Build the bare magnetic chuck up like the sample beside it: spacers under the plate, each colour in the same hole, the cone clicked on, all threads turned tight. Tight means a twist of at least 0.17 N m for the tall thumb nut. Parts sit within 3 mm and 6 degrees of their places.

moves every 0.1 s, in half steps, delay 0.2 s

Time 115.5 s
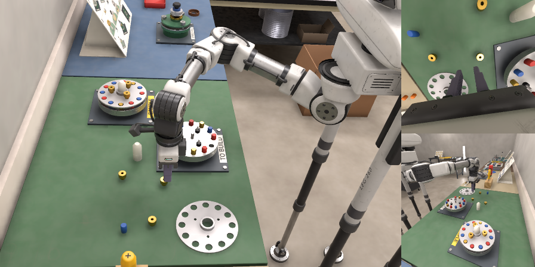C540 R490693434502600501491500600027e523638517

R434508416499482502500
R436508420499482502500
R441512426501482503500
R457518446501486503500e498510421
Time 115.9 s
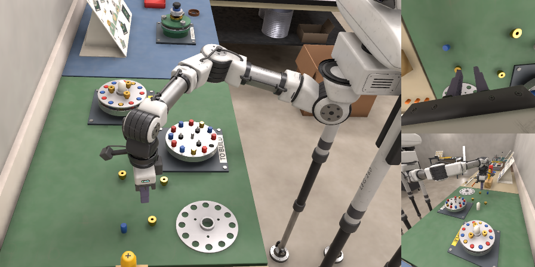C540 R476694417502600500477500597027e517641496

R472526466499492502500
R486526485499496502500
R495522494
R497512498
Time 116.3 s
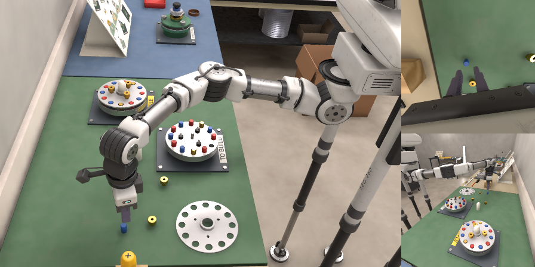C540 R467698405502600500468500595027e517644479

R498506499
hold
hold
hold
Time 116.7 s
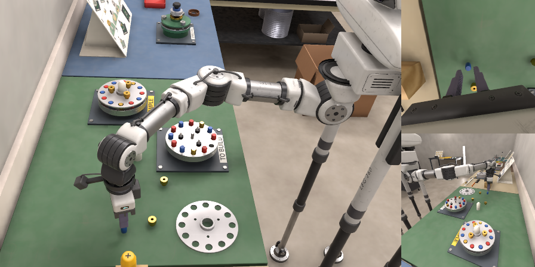C540 R466701404501600500467500594027e516646478

R502508501
R502518501
R502530501
R502536501
R502532501
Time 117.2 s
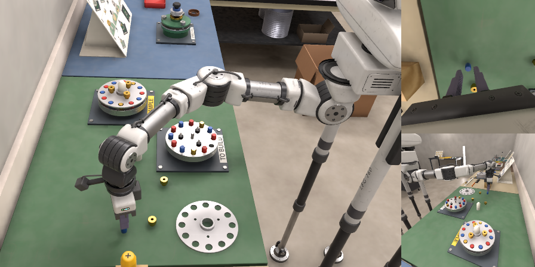C540 R466703404501600500467500594027e516647479

R500520500
R500510500
hold
hold
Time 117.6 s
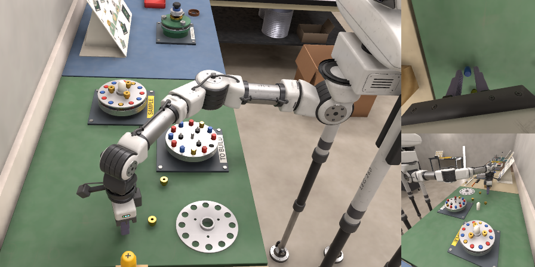C540 R467709404501600500467500594027e516651479

R500498500500500500474
hold
hold
hold
hold
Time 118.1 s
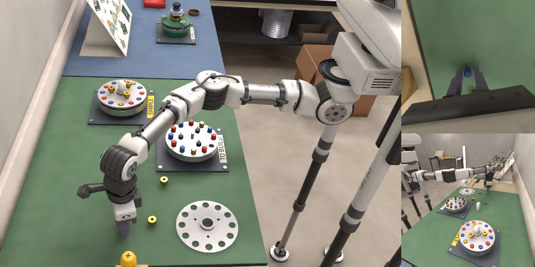C540 R467709404501600500467500594027e516651479

hold
hold
hold
R500488500
R503474502e500482500
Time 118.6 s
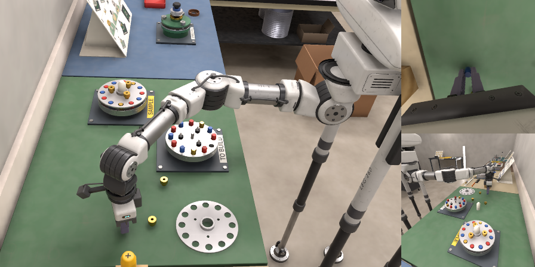C540 R467709404501600500467500594015e516651479

R511458512e502470518
R521450529500498500500e502468540
R538454550500496500500e503470570
R554468570501496498500e508476595
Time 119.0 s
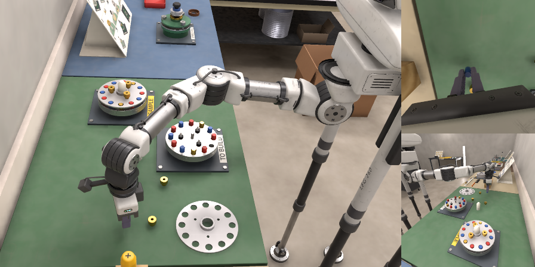C540 R468703406501600500467500594015e516647481

R563478582499496497500e513480606
R565480586499494497500e518484604
R567482587501494498500e525486602
R568482585501494498500e532486599
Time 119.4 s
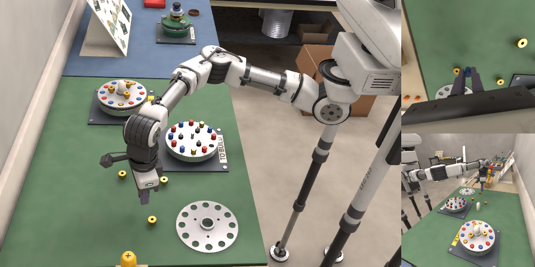C540 R479696420500600500464500593015e518642499

R567484587501494498500e537486595
R565482586501494498500e542488591
R565482586499494497500e547490590
R567484587499494497500
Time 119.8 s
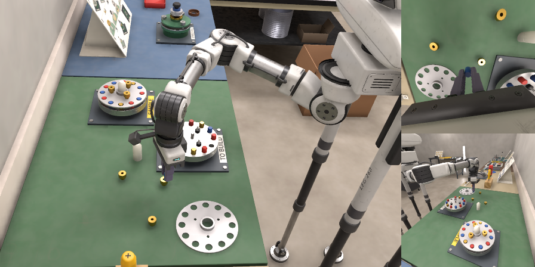C540 R493693438500600500460500591015e524639520

R567482587501494498500
R568484585501494498500
R565482586501494498500e570498579
R565486586501494498500e576500576
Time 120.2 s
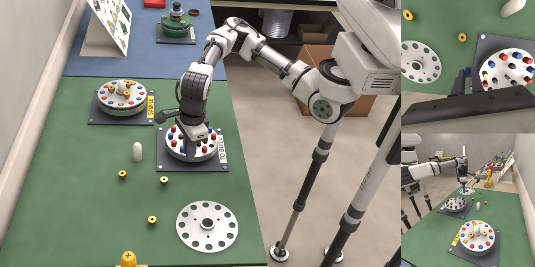C540 R507689456500600500456500590015e535637539

R559496577e572510568
R548510562499496497500e560516553
R531526540
R517538524501498498500
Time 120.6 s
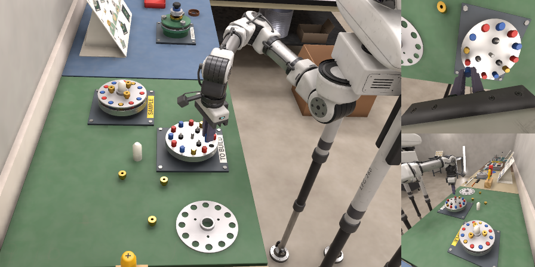C540 R520687473500600501453500588015e550638555

R508534510
R502524504
R500514500
R500508500
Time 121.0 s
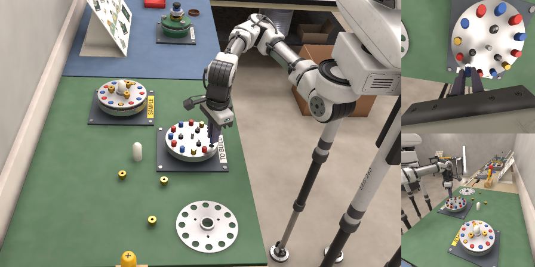C540 R523694477501600501451500587015e556642560

hold
R500500500
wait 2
R500500500
R500504500
R500506500
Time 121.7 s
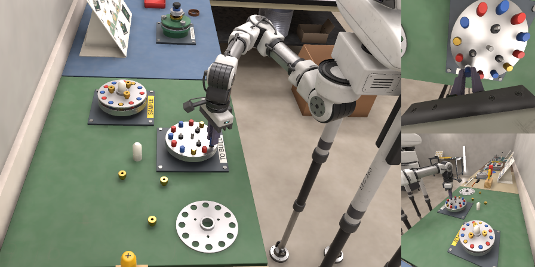C540 R523695477501600501451500587015e556643560

R500510500
R500512500
R500512500
R500510500
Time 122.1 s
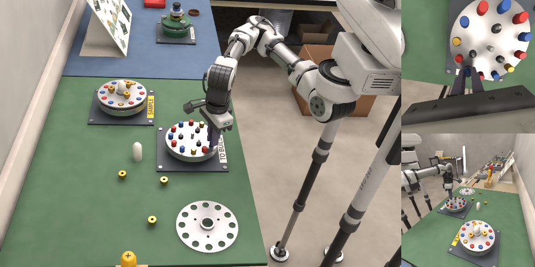C540 R523697477501600501451500587015e556644560

R500508500
R500506500500500500512
hold
hold
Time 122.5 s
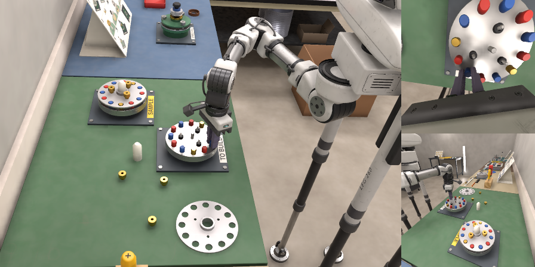C540 R523699477501600501451500587015e556645560

hold
hold
hold
hold
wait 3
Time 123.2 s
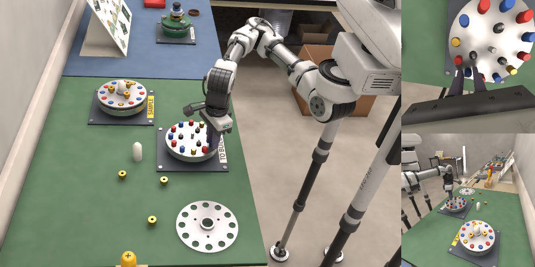C540 R523699477501600501451500587027e556645560

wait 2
R500488500
R501474496
R499460480e486474485
R498456460500498500526e470464470
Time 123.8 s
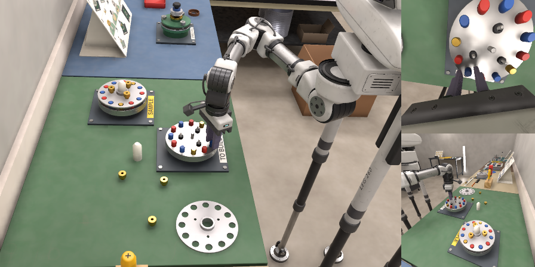C540 R523698477501600501451500587027e556645560

R497470430500496500500
R495490405
R495502390500496500500
R495506387e423480407
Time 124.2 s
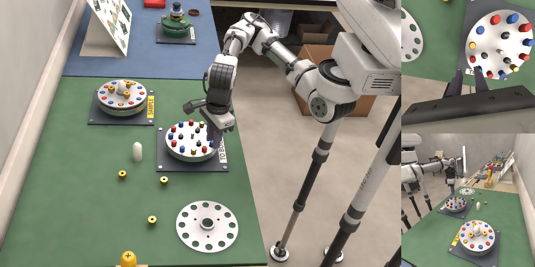C540 R523691466501600501450500587027e549639554

R495506387499496502500
R495506387
R496506386498496499500
R495506387498496499500e452496392
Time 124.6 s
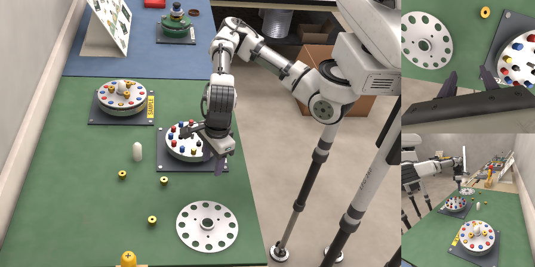C540 R522692443501600501448499585053e533636535

R496510393499496502500e463492398
R496514403499496502500
R498526428
R496536456
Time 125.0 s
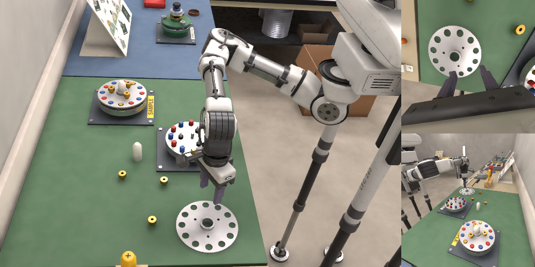C540 R521693420501600501446499584053e522635512

R498534482
R499526494
R501516498
R500508500
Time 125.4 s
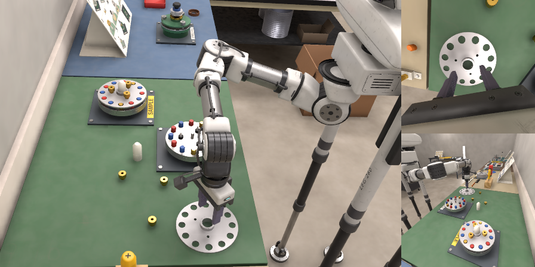C540 R520700412501600501445500584053e519638501

hold
hold
R500500500
hold
hold
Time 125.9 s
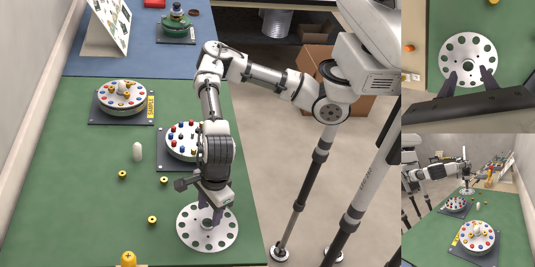C540 R520701412501600501445500584053e519640501

R500510500
R500522500
R502536501e498510496
R502540501
R500536500
R500524500
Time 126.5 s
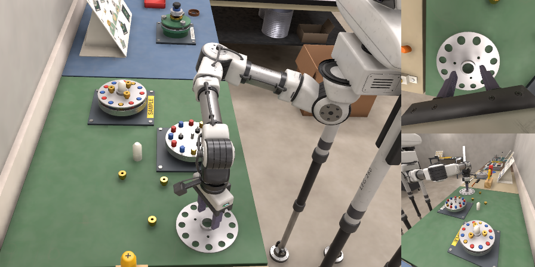C540 R520706412501600501445500584053e518641501

R500512500
hold
hold
R500500500500500500460
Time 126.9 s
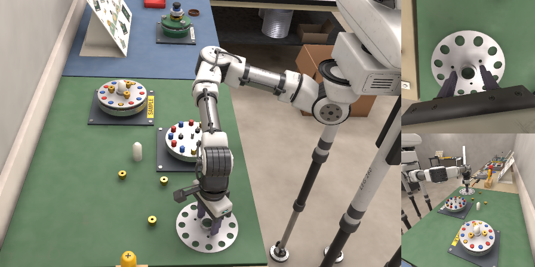C540 R520711412501600501445500584053e518644501

R500500500500500500460
R500500500500500500460
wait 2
R500500500500500500460
hold
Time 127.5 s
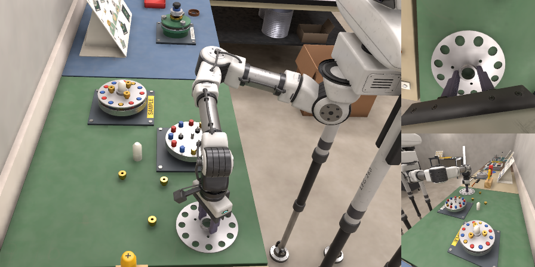C540 R520711412501600501445500584040e518644501

hold
R500486500
R499470502
R497444508500498500500
R496426519500496500500e511464522
R494420544500490500500e518460544
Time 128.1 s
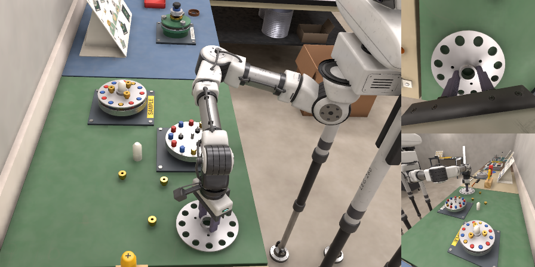C540 R520708412501600501445500584040e518643501

R489428570500484500500e525470570
R483450592500480500500e531486589
R482472604500478500500e536502597
R482486611500478500500e542510601
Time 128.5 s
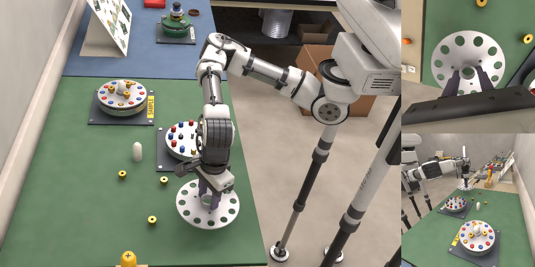C540 R519693421501600500440500580040e521636510

R481490613501476498500e549510599
R481492613501476498500
R482492611500476500500
R482490611502476501500
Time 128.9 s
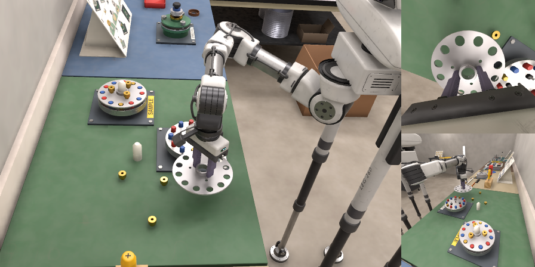C540 R515689443501600500427501568040e530637531

R482492611502478501500e563520574
R482492609500478500500e566518569
R482494601501478498500e562516559
R486504578503484499500
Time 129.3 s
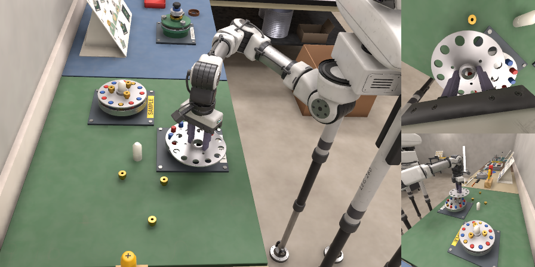C540 R511688466501600500416500555040e543642549

R491516552502490501500
R495520525500494500500
R498518511
R500512500
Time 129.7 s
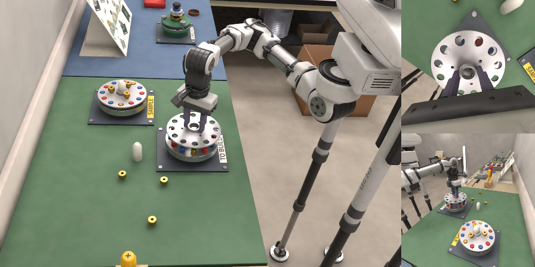C540 R509689483501600501410501544040e553646559

R500508500
R500502500
hold
hold
